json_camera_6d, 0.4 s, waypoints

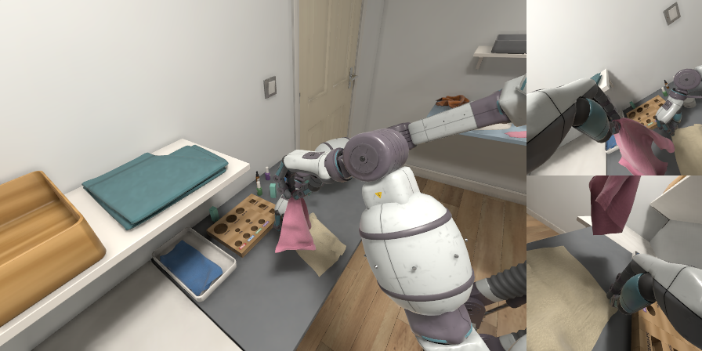R 90 211 968, 0 90 44, -62 35 -70, 0, tips 20 55 152, 31 64 155, 6 63 154. L 80 43 627, -16 69 71, 77 54 -35, 0, tips 22 -51 151, 29 -69 153, 6 -68 152. Base. Camera 755, -9 -82 -57
{"right": {"position": [0.090, 0.211, 0.968], "rotation": [0.785, 0.270, -0.557, -0.619, 0.348, -0.704], "gripper": 0.000, "thumb": [0.020, 0.055, 0.152], "index": [0.031, 0.064, 0.155], "middle": [0.006, 0.063, 0.154]}, "left": {"position": [0.080, 0.043, 0.627], "rotation": [0.622, -0.491, 0.610, 0.767, 0.537, -0.351], "gripper": 0.000, "thumb": [0.022, -0.051, 0.151], "index": [0.029, -0.069, 0.153], "middle": [0.006, -0.068, 0.152]}, "base": [0.000, 0.000, 0.000]}

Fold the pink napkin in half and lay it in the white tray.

{"right": {"position": [0.092, 0.174, 0.947], "rotation": [0.695, 0.239, -0.678, -0.717, 0.297, -0.630], "gripper": 0.000, "thumb": [0.022, 0.058, 0.151], "index": [0.030, 0.059, 0.153], "middle": [0.006, 0.063, 0.153]}, "left": {"position": [0.080, 0.044, 0.628], "rotation": [0.575, -0.508, 0.641, 0.801, 0.509, -0.315], "gripper": 0.000, "thumb": [0.023, -0.059, 0.148], "index": [0.029, -0.061, 0.150], "middle": [0.006, -0.067, 0.153]}, "base": [0.000, 0.000, 0.000]}
